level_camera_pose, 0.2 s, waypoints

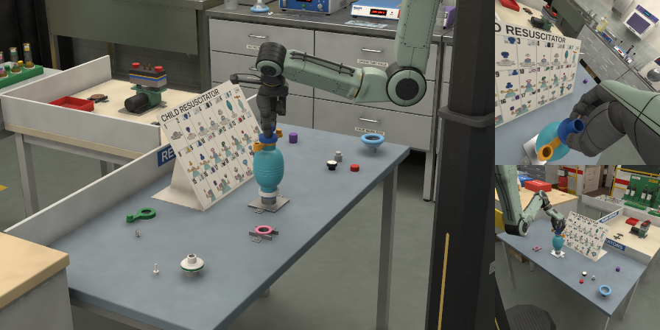R 42 758 2056, 0 100 0, 10 0 100, 25, tips 19 34 149, 31 77 150, 8 79 150, -13 52 68. Base. Camera 994, -1 39 92, 100 2 0
R511689764500600500510500600025t500500500i500500500m500500500r500500500 B500500500

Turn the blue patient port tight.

R511689764500600500499500600027t500498500i500502500m500501500r500499503
